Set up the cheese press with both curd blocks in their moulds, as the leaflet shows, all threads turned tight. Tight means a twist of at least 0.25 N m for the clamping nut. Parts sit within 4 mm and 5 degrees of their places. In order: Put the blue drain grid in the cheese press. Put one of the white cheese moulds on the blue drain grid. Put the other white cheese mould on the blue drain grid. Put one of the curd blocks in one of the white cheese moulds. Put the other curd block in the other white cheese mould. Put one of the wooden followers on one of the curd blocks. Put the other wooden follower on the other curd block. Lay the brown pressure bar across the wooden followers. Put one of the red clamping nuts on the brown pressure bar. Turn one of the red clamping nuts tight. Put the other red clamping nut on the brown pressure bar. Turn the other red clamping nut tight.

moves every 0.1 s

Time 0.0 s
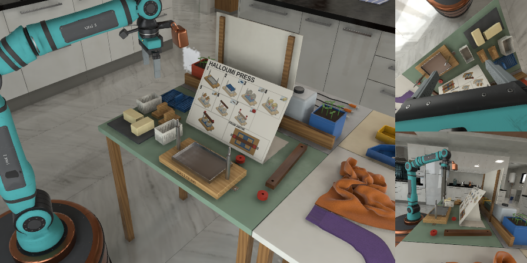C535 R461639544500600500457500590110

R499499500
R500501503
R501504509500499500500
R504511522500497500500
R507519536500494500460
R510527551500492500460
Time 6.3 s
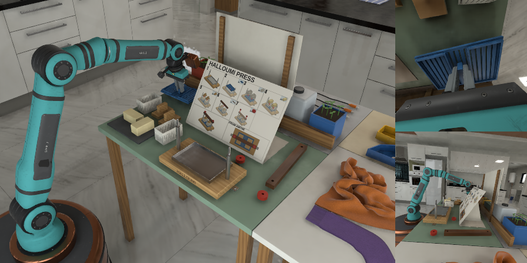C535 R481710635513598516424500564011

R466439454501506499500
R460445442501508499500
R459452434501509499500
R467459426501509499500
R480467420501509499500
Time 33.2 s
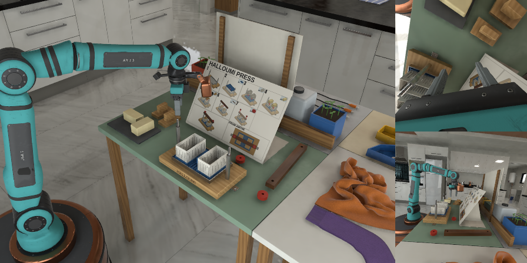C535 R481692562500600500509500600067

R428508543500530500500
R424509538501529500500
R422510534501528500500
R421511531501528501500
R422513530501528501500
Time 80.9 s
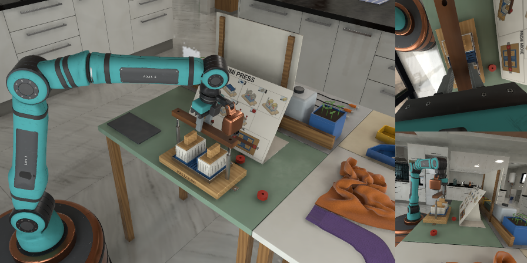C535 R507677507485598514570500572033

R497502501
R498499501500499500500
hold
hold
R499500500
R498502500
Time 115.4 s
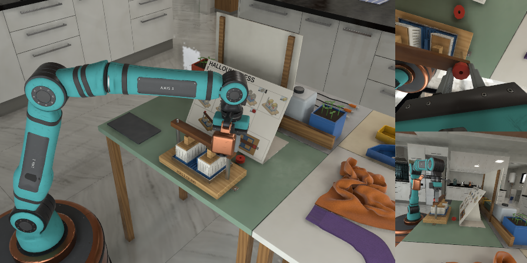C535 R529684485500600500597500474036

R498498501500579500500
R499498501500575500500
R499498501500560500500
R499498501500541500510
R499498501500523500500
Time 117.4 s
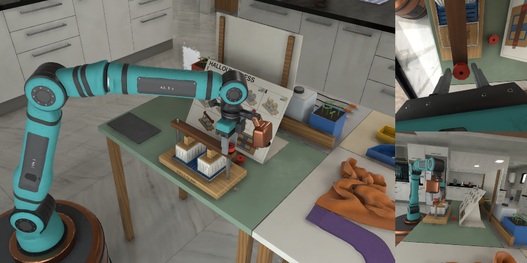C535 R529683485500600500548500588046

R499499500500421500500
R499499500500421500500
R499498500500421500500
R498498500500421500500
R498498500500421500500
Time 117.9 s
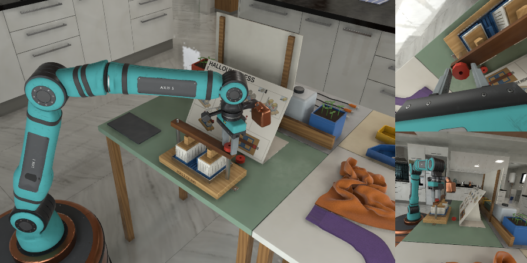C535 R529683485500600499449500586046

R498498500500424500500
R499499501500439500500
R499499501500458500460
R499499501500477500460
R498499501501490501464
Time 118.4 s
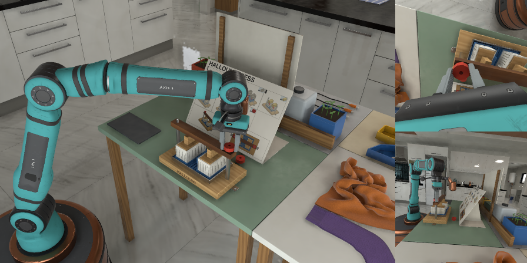C535 R529683485501600499404501527036

hold
hold
R498499501500500500500
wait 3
R498499501500523500500
R498499501500545500500
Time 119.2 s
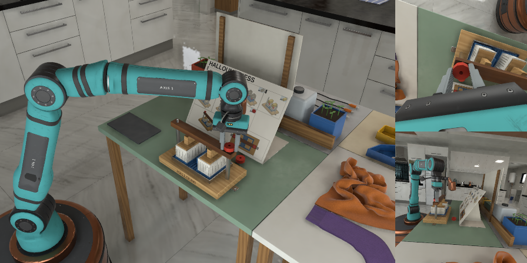C535 R529683485500600500403500526036

R498499501500565500500
R498499501500573500500
R498499501501576500500
R498499501501578500500
R498499501501578500500
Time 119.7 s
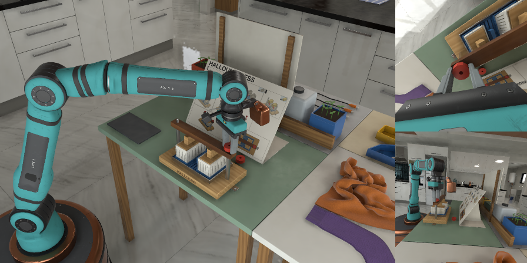C535 R529683485500600500460500592036

R498499501500578500500
R498499501500578500500
R498499501500578500500
R498499501500578500500
R498499501500578500500
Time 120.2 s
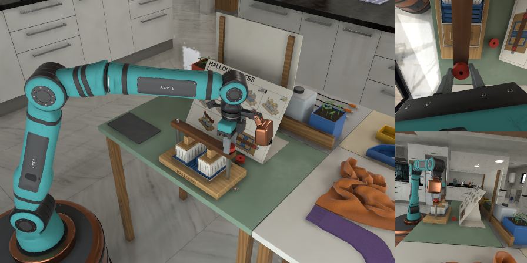C535 R529684485500600500557500582035

R498499501500578500500
R498499501500578500500
R498499501500578500500
R498499501500578500500
R498499501500577500500
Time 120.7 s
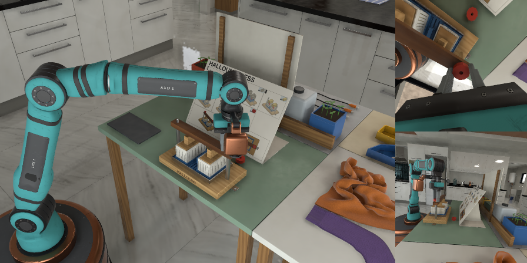C535 R529684485500600500600500495035

R498499501500576499500
R498499501500571500500
R498499501500565500500
R498499501500555500500
R498499501500545500500
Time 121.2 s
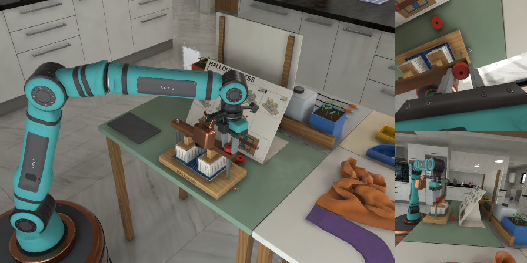C535 R529684485500600500558500419035

R498499501500533500500
R498499501500524500500
R498499501500515500500
hold
hold
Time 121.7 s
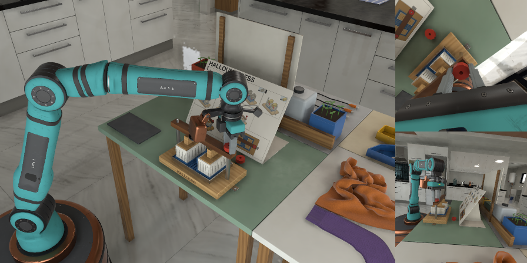C535 R529684485500600500532500405035

hold
hold
R498499501500503500513
hold
hold
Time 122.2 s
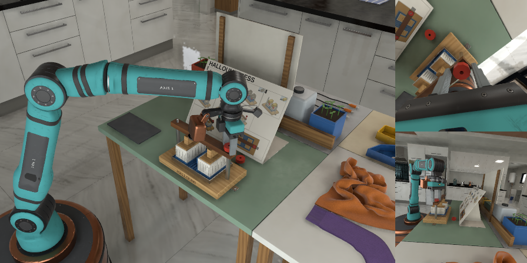C535 R529684486500600500530500405049

hold
R499497500
R499492500
R500484501500499500500
R503476503500494500500
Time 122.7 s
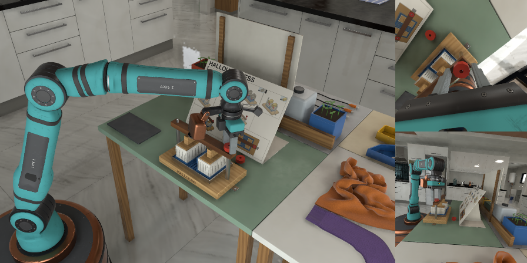C535 R529682485500600500529500404049

R509471506500487500500
R518477511500474500500
R527488516500463500504
R532501520500454500500
R534512524500449500500
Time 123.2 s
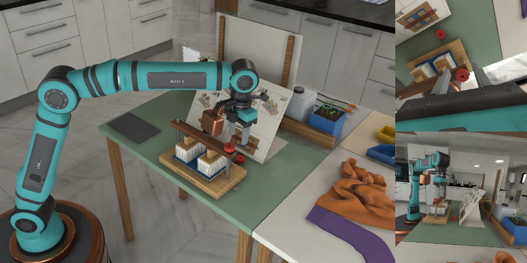C535 R536676489500600500559500419053

R530517527500446500500
R524519530500445499500
R516520535500444499500
R508520539500445499500
R501523541500446500500
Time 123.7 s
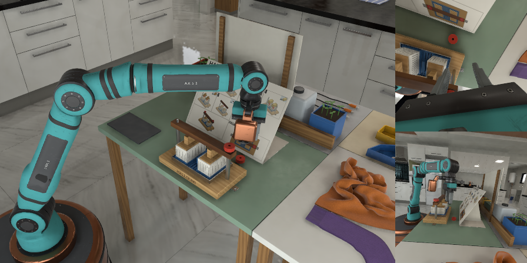C535 R546684502500600500599500485053

R497528542500448500500
R494540538500454500500
R494551532500462499500
R494560523500473499500
R496562515501482499500
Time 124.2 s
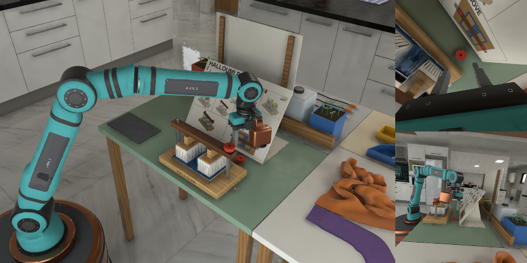C535 R545701515500600499592500538053

R497552509
R498537504
R498521502500499500500
R498510501
hold
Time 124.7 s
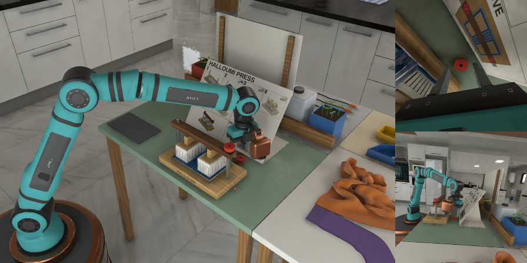C535 R544714516500600500590500544053

hold
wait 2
R499507500500499500500
R499515500
R499522500
R498523500
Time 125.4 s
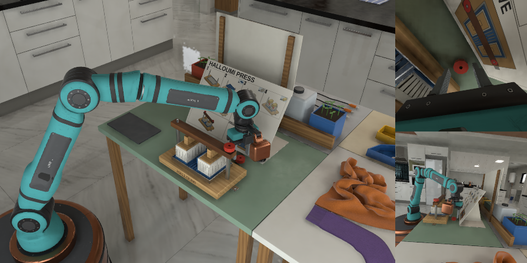C535 R544718516500600500590500544053

R498517500
R499510500500500499460
R499504500500500499460
R499501500500500499460
R499500500500500500490
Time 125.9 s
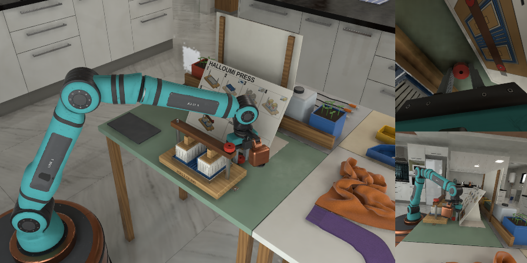C535 R544723516500600500590500544034

R499499501500500500490
R499493501500500500490
R498483501500498500500
R496465501500494500500
R492449501500487500500
R487440502500476500500
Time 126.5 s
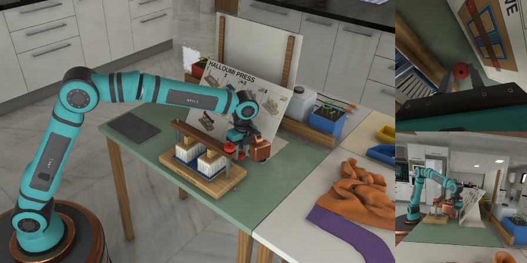C535 R544716516500600500587500549034

R481439504500465500500
R476446505499455500500
R472455506499447500500
R470464506500442500500
R469471506500440500500
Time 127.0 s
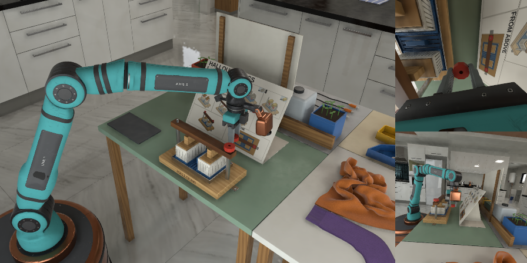C535 R535696518500600499547500588034

R468476506500438500500
R468480506500438500500
R467481507500437500500
R468482506500437500500
R468482506500437501500
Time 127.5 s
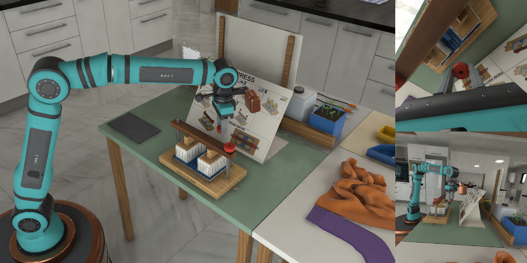C535 R524689520501600500467501595034

R468482506500437501500
R467483506500437501500
R467483507500437500500
R467483506500437500500
R468483506500437500500
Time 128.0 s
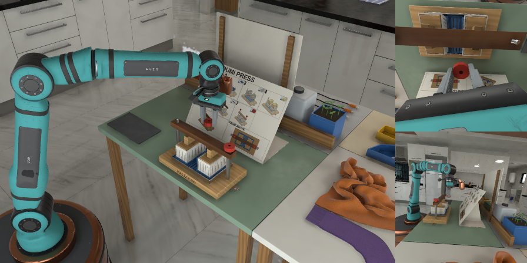C535 R512682523501600500408501539034

R468482506500437501500
R468482506500437501500
R468482506500437501500
R468483506500436500500
R468484506500436500500
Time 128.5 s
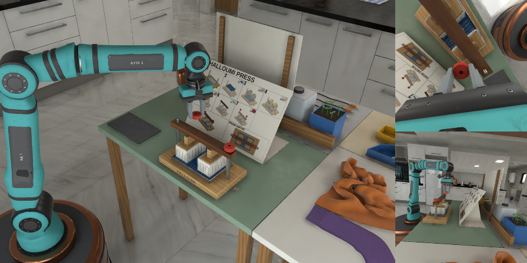C535 R500676525501600500409501458034

R468485506499436500500
R467487506499437500500
R468491506499437501500
R469498506499441501500
R473506505500447501500
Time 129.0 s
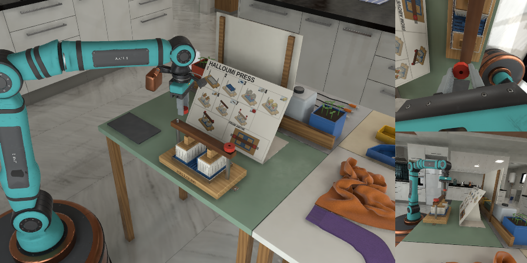C535 R488672527501600500470500405034

R480513504500462500500
R488516502500477500500
R494514501
hold
hold
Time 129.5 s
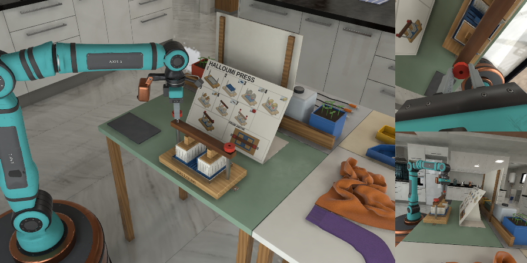C535 R484678528500600500504500400034

hold
hold
R499500500
R499502500
R499505500
R499508499
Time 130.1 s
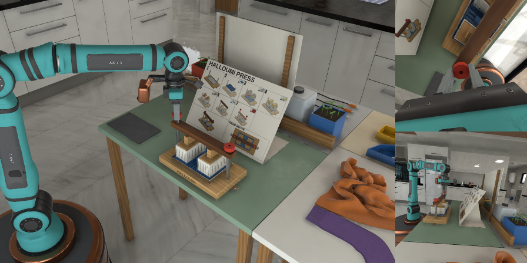C535 R483679528500600500504500400034

R499510499
R499510499
R499508500
hold
hold
hold
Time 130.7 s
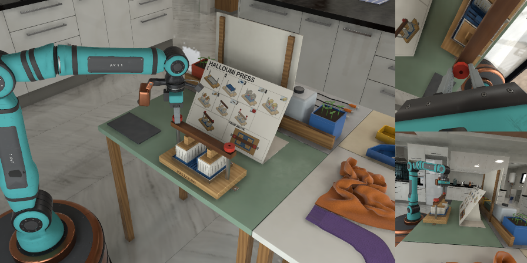C535 R484682528500600500504500400034

R499500500500522500500
R498500500500545500500
R498500500500565500500
R498500500501574500500
R498500500501577500500
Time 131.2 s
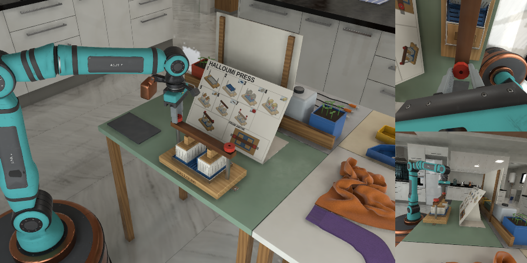C535 R484682528500600500453500412034

R498500500501578500500
R498500500501578500500
R498500500501578500500
R498500500501578500500
R498500500501578500500
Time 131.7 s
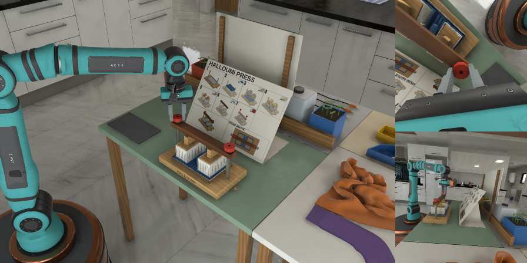C535 R484682528500600500401500484034

R498500500500578500500
R498500500500578500500
R498500500500578500500
R498500500500578499500
R498500500500578499500
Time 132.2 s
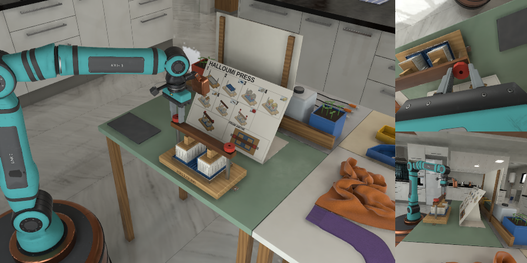C535 R484682528500600500442500582034

R498500500500578500500
R498500500500578500500
R498500500500578500500
R498500500500578500500
R498500501500578500500
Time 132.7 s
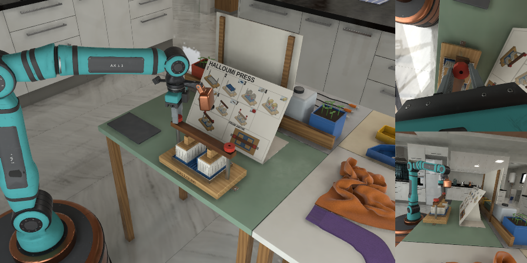C535 R484682528500600500539500592034

R498500501500578500500
R498500501500578500500
R498500501500578500500
R498500501500577500500
R498500501500564500500
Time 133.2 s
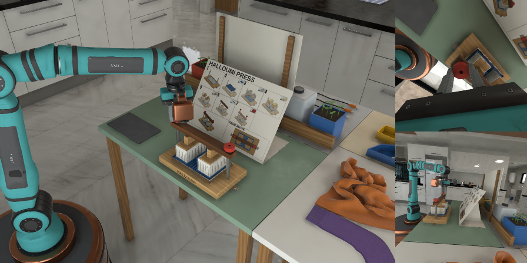C535 R484682528500600500599500515034

R498500501500546500512
R498500501500526500500
R498500500500511500500
R499499500500487500500
R499499500500461500500
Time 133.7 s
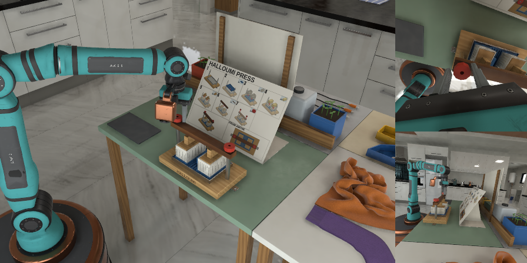C535 R483683528500600500597500477046

R499499500500440500500
R499499500500429500500
R499499499500425500500
R499499499500424500500
R499499500500423499500
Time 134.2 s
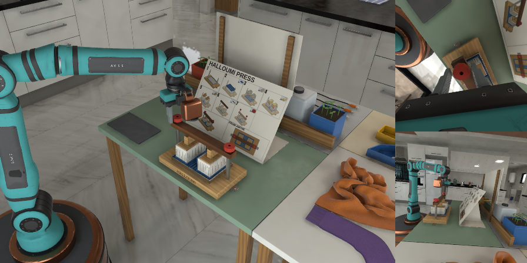C535 R483683528500600500581500559046

R499499500500423499500
R499499500500423499500
R499498500500423500500
R499499500500423500500
R499499500500423500500
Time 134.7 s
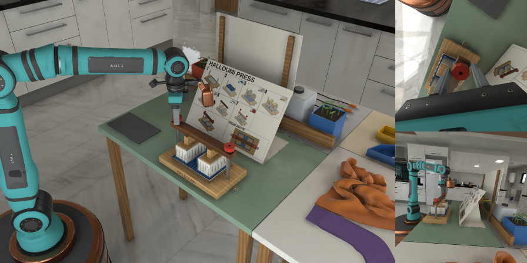C535 R484683528500600500492500600046

R499499500500423500500
R499498500500423500500
R499498500500423500500
R499499499500423500500
R499499499500423500500
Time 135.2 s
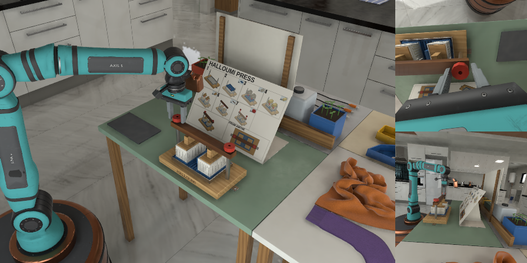C535 R483683528500600500411501546046

R499499499500423500500
R499499500500423501500
R499499500500426501500
R499499500500441501500
R499499500500459500460
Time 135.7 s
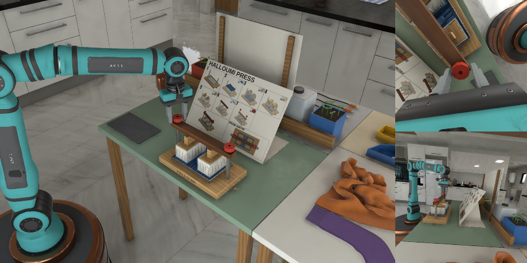C535 R483683528500600500412500452046

R499498500500478500460
R499499500500490500462
hold
hold
hold
hold
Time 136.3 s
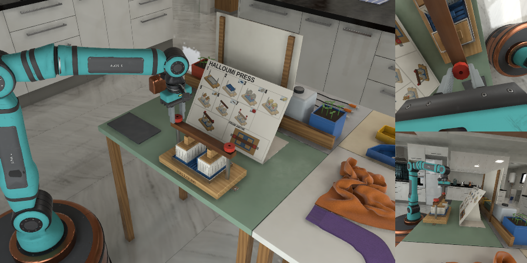C535 R484683528500600500424500436034

R499498500500523500500
R499498500500545500500
R499498500500565500500
R499498500500573500500
R499498500500576500500
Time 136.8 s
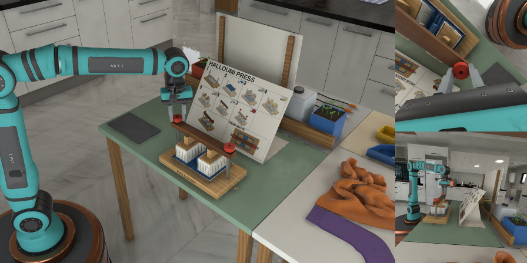C535 R484683528500600500400500494034

R499498500500577500500
R498498500500577500500
R498498500500577500500
R498498500500578500500
R498498500500578500500
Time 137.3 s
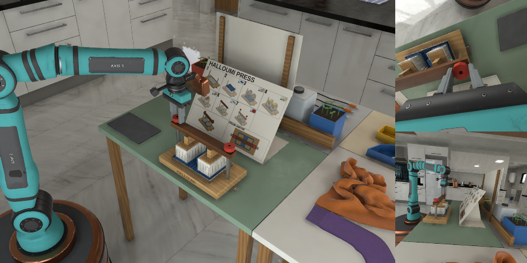C535 R484683528500600500443500582034

R498498500500578500500
R498498500500577500500
R498498500500577500500
R497498500500577500500
R497498501500577500500
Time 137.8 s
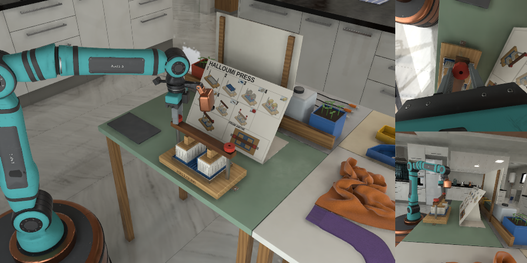C535 R484683528500600500540500592034

R498498501500577500500
R498498501500577500500
R498498501500578500500
R498499501500578500500
R498499501500578500500
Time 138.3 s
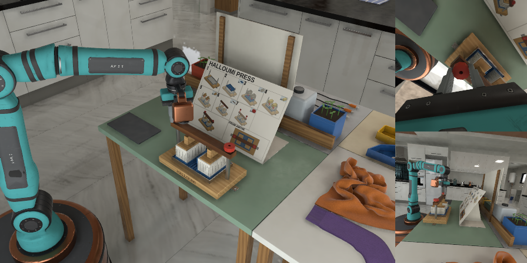C535 R484683528500600500599500514034

R498499501500577500500
R498499501500574500500
R499498501500559500500
R499498501500541500512
R499498501500523500500
